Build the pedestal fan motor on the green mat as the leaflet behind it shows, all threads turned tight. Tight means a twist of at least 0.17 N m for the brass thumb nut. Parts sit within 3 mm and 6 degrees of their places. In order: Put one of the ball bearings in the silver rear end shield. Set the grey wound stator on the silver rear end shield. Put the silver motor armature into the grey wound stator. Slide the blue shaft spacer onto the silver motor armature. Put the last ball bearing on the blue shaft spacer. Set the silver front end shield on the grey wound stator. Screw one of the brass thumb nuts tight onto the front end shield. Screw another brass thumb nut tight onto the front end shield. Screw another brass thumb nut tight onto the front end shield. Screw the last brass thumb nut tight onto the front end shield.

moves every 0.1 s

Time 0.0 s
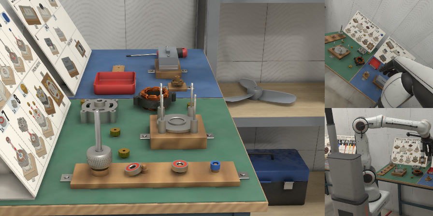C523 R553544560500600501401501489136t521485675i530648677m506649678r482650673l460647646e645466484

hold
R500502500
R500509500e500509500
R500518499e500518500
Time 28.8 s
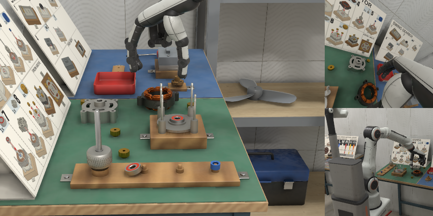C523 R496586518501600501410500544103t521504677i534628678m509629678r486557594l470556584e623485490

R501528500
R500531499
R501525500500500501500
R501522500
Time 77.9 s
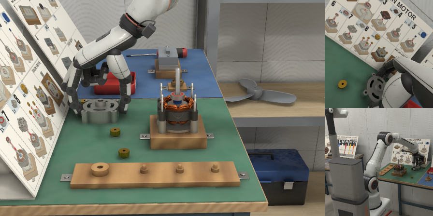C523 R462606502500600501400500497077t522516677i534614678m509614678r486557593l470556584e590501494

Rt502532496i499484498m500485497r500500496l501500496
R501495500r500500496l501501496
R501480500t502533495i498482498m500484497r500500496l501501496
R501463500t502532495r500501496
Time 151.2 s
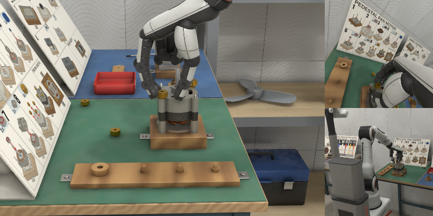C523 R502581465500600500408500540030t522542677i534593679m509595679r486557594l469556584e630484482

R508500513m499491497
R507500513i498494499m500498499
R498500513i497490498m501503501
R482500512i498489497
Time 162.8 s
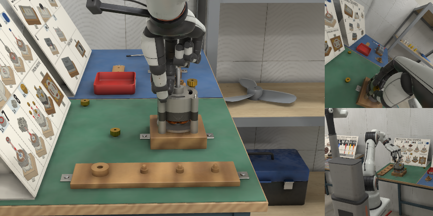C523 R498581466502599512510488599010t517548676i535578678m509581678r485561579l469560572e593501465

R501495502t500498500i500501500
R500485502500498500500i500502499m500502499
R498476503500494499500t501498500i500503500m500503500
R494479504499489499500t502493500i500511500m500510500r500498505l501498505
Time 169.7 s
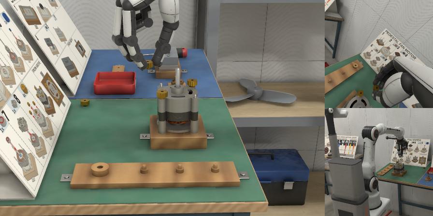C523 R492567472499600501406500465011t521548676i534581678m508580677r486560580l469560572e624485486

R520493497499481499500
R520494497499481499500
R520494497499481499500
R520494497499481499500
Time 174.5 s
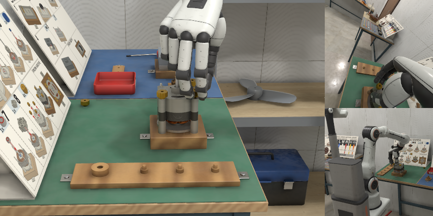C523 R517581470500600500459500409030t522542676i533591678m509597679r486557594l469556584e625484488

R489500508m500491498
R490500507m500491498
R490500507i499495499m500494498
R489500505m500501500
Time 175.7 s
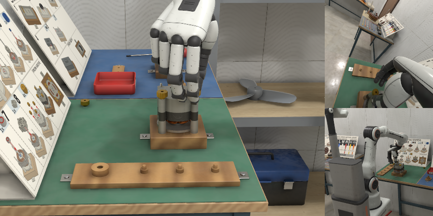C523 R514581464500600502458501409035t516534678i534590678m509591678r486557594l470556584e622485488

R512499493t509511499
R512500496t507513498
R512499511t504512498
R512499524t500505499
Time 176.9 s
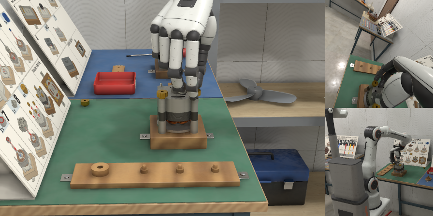C523 R513581472501600500459501409029t521542677i535598679m509587677r486557594l470556584e620486489

R489500491i498490498m500503501
R491500477i498490498
R498500479i499496499m500502501
R506499489i500501500
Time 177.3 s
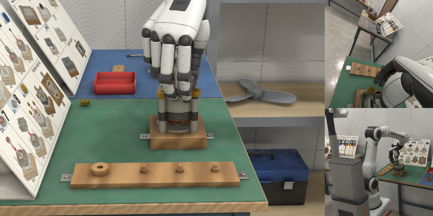C523 R510581465501600502458502409028t519540677i533588677m509590678r486557594l470556584e618486488

R511499495i500503501
R511499495t503503500
R508499496t506505500
Rt508507499
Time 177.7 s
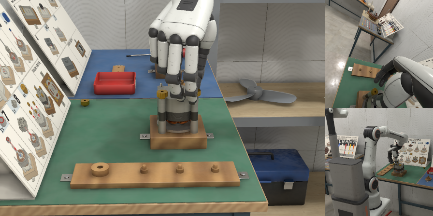C523 R513581464500600501458501409033t516536678i533591678m509591678r486557594l470556584e621485488

Rt509509499
Rt509511498
Rt509513498
Rt509514498
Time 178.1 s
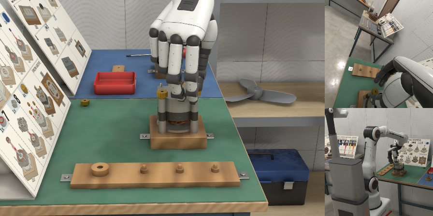C523 R513581464500600501459501409034t520535678i533591678m509591678r486557594l470556584e621485488

Rt508515497
Rt507516497
Rt505518496
R504499495t504518496
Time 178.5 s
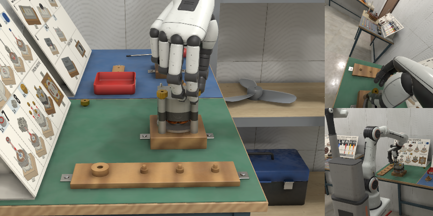C523 R514581465500600502458501409033t524536678i533591678m509591678r486557594l470556584e621485488

R508499493t503519495
R510499492t502520495
R510499494
R511498509t497510498
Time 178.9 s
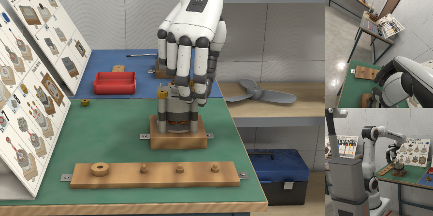C523 R518581462500600501458501409014t526555673i533591678m509591678r486557594l470556584e625484487

R513499524t496496501
R505499523t496488503
R496500513t497487503
R490501508t498491502m500494498
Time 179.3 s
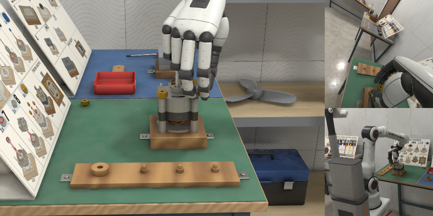C523 R519580469500600500459500409028t522545676i533591678m509597680r486557594l470556584e626484488

R489501508m500492498
R490500508m500491497
R490500507i500499499m499491497
R489500507i500496499
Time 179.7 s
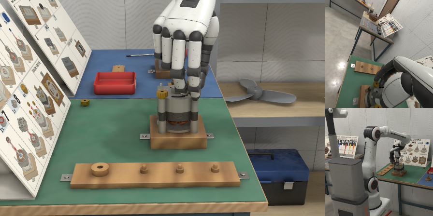C523 R514581471501600500459501409029t522542676i535597679m509588677r486557594l470556584e621485489

R489500506i499493498m500499500
R489500493i498491498m500503501
R491500478i498490497
R498499478i499495499m500503501
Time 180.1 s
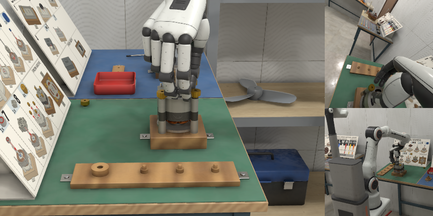C523 R510581466501600501458501409026t521542677i533588677m509590677r486557594l470556584e617486489

R506499489i500501500
R510499494i501503501
R512499494t503503500
R512499494t505505500
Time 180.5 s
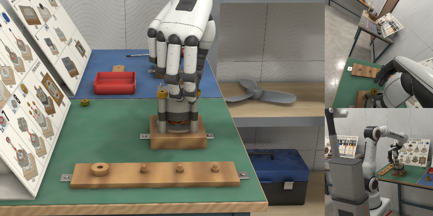C523 R513581464500600502458501409033t515536677i534590678m509591678r486557594l470556584e620485488

R512499494t508508499
R512499493t509511499
R512500495t508513498
R512499509t505512498
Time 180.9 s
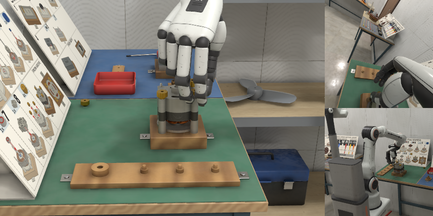C523 R518581462500600501458501409025t524545676i534591678m509591678r486557594l470556584e625484487

R513499524t501506498
R506498523t497498500
R496499513t496495501
R490501508m500493498
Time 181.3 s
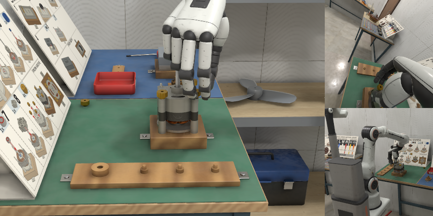C523 R519580469500600500459500409029t522544676i534591678m509597680r486557594l470556584e626484488

R489501508m500491497
R490500507m499490497
R490500507m499491497
R489500508i499497500m499493498
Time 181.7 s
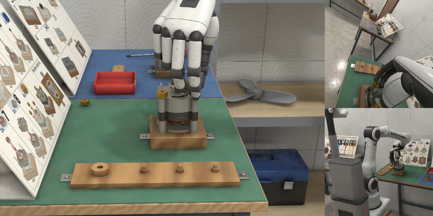C523 R514581471501600500459501409028t522543677i536597679m509588677r486557594l470556584e621485489

R489500506i498494499m500499500
R489500492i497491498m500503501
R491500477i497489498m501504501
R498499478i499495499
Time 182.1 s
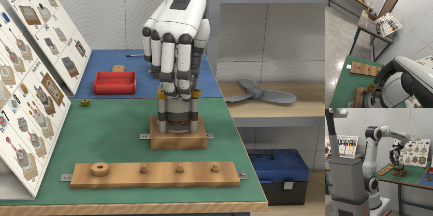C523 R510581467501600501458501409025t522543677i533589677m509589677r486557594l470556584e617486489

R506499489i501501501
R510499495
R511499494i501503500
R512499493t505504499
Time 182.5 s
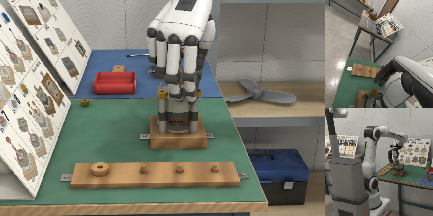C523 R513581464500600502458501409033t515536677i534590678m509590677r486557594l470556584e620486488

R513499494t508507499i500501500
R512499493t510510498
R511500495t508513498
R512499509t504512498
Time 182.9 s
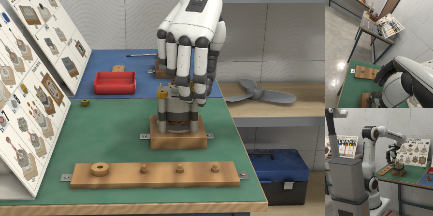C523 R518581462500600501458501409025t525544676i534591678m509590678r486557594l470556584e625484487

R514499524t501507499
R506498522t497498501
R496500513t496495501
R490501508
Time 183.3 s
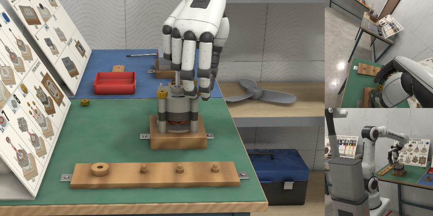C523 R519580469500600500459500409028t523545676i534591678m510597679r486557594l470556584e626484488

R489501508t498497500m498492498
R489500508m498491498
R490500507m499491497
R489499507i499496499m500494498
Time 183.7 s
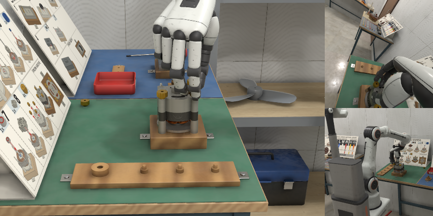C523 R514581471501600500459501409029t521542676i535597679m508588677r486557594l470556584e621485489

R489500506i498493498m501500500
R489500493i498491498m500503501
R490500478i498490498
R498499478m500502501
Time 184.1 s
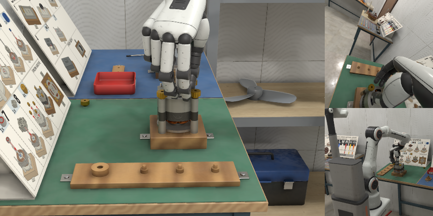C523 R510581466501600501458501409026t521542676i533588677m508590678r486557594l470556584e617486489

R506499488i500501500
R510499495i501503501
R511499495t504503500
R509499495t506504500
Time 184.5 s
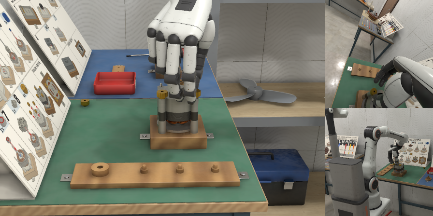C523 R513581464500600502458501409033t515536677i534590678m509591678r486557594l470556584e620486488

Rt508507500
Rt509509499
Rt510511499
Rt510513498
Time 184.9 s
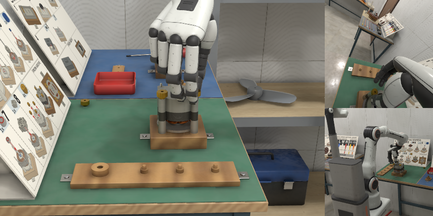C523 R513581464500600502459501409034t518535678i534591678m509591678r486557594l470556584e621485488

Rt510514498
R502500497t509516497
Rt508517497
R502499497t506519496
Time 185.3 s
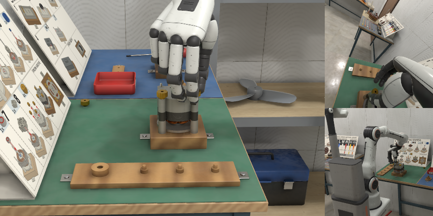C523 R513581464500600502458501409034t525535678i534591678m509591678r486557594l470556584e621485488

R505499495t504520496
R509499493t502520495
R510499492t499519495
R509499498t496514496
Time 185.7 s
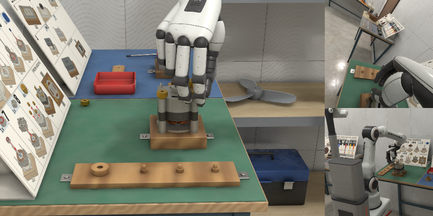C523 R517581462500600501458501409015t527554674i534591678m509591678r486557594l470556584e624485487

R512499514t495504498
R512499525t496490503
R503498520t497486504
R494500511t498488503
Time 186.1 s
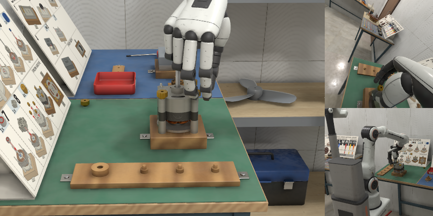C523 R520580468500600500458500409027t522546676i534591678m509597680r486557594l470556584e627484488

R490501508m499493498
R490501508t499498500m499492497
R490500507m500491497
R490500507m500492496
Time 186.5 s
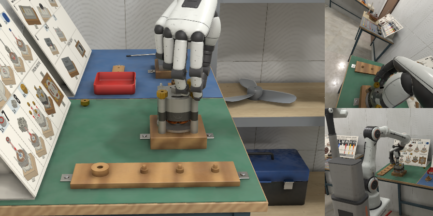C523 R515581471501600500459501409029t521543676i535595679m509590677r486557594l470556584e622485489

R489500508m500494498
R489500504i498493498m500501500
R489500489i497490497m500503502
R491500476i498490497
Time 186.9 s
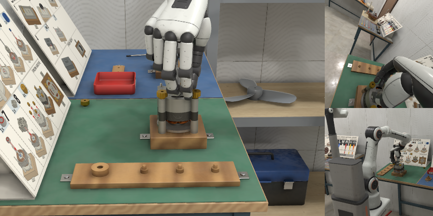C523 R510581468501600501458501409026t521542676i533589677m509589677r486557594l470556584e618486489

R499499480i500497499m500502501
R507499491i501502501
R511499495
R512499495t504503500
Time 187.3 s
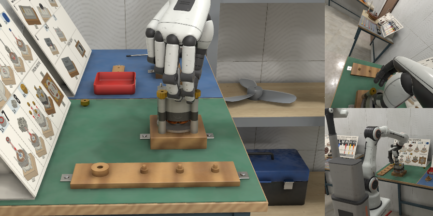C523 R512581465500600502458501409031t515538677i534590678m509591678r486557594l470556584e620486488

R512499494t507504500
R513499493t509507499i500501500
R512499493t510510499
R512499497t507512498
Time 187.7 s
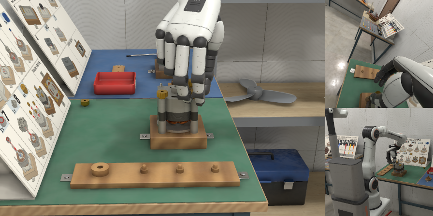C523 R517581462500600501458501409029t524540677i534591678m509591678r486557594l470556584e624485487

R513499512t503510498
R512500524t499502499
R503499521t496497500
R494500511t496496501
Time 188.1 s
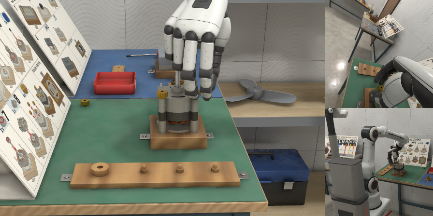C523 R520580469500600500459500409028t523544676i534591678m510597680r486557594l470556584e627484488

R489501508m499493498
R489500508m499492497
R490499507m499491497
R490499507m500492497
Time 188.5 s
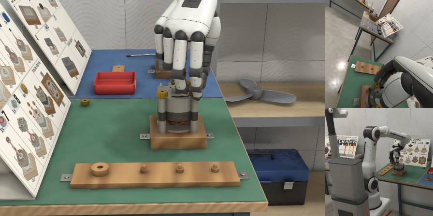C523 R515581471501600500459501409029t522542677i535596679m508590677r486557594l470556584e622485489

R489500508i499495500m500494499
R489500504i498492499m500501501
R489500489i498490498m500503501
R492500476i498490497m500504501
